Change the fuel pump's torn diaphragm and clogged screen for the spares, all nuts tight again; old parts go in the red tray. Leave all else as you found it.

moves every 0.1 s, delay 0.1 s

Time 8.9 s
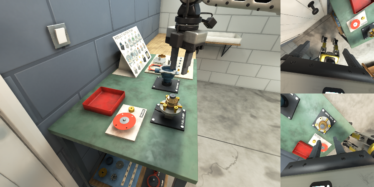C536 R538555352499600500547500412040e594506307 L438506289500600500591500543110e419473223 E475536

R507527510500528500500e503515505
R503522505500515500500e502511504
R501515501501505500497
R500508500501500500497
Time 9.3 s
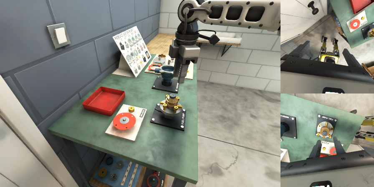C536 R540565356500600500513500401040e595512309 L438506289500600500591500543110e419473222 E475536

hold
hold
hold
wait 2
R499510502500508500500
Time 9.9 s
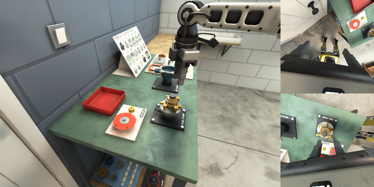C536 R540567356500600500514500401037e596512309 L438506289500600500590500543110e419473223 E475536

R498521504500517500500e498509505
R498529505499523500500e497513507
R497532506500525500500
R498530505500521500500
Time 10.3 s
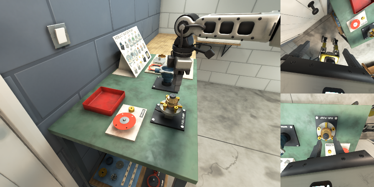C536 R539576357500600500487500401037e595515311 L438506289500600500590500543110e419473222 E475536

R499526503500515500500
R500520502500508500500
R500514501
R500507500
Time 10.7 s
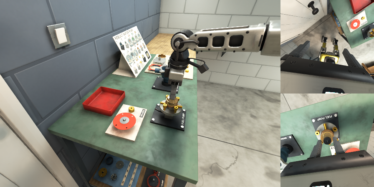C536 R539587359500600500469500405037e593519313 L438506289500600500590500543110e419473222 E475536

R500503500500500500463
hold
hold
hold
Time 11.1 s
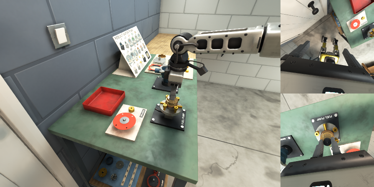C536 R539588359500600500469500405025e593519313 L438506289500600500590500543110e419473223 E475536

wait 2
R500500500501475500500
R500500500501451500500
R500500500500442500500
R500500500500441500500e500500500
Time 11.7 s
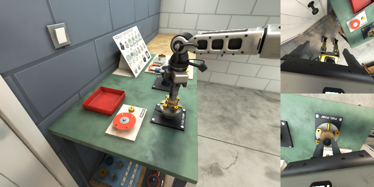C536 R539588359500600500514500401025e593520313 L438506289500600500590500543110e419473222 E475536

R500500500500441500500
R500500500500441500500
R500500500500441500500
R500500500500441500500
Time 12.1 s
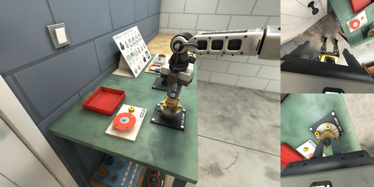C536 R539588359500600500585500448025e594521313 L438506289500600500590500543110e419473222 E475536

R500500500500441500500e500500500
R500500500500441500500
R500500500500441500500
R500500500500441500500
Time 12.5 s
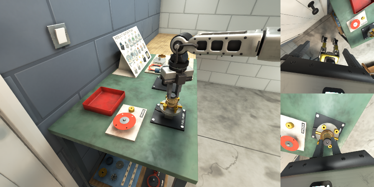C536 R539588359500600500594500533025e594522313 L438506289500600500590500543110e419473223 E475536

R500500500500441500500e502502499
R500500500500441500500
R501500500500441500500
R501500500500441500500e501499499
